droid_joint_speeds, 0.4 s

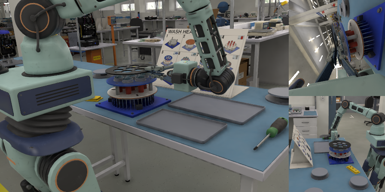R joints 44 69 8 91 45 99 -71, 407 -30 147, -6 100 1, 0 1 -100, 4. Torso joints 438. Base. Camera -334 -738 371, 67 68 -30, 70 -71 -6

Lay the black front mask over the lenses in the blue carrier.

[0.02, 0.02, -0.01, -0.01, -0.02, 0.03, -0.01, 1.00, 0.000, 0.000, 0.000, 0.000]
